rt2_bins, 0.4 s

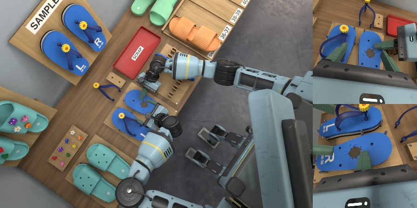R 572 53 35, -5 74 -67, 100 6 -1, 0. L 513 106 99, 75 5 -66, 6 -100 0, 96. Base. Camera 387 173 1101, 9 -13 -99, -80 -60 0

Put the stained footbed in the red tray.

0 128 128 128 128 128 128 254 84 101 117 128 128 128 31 128 128 128
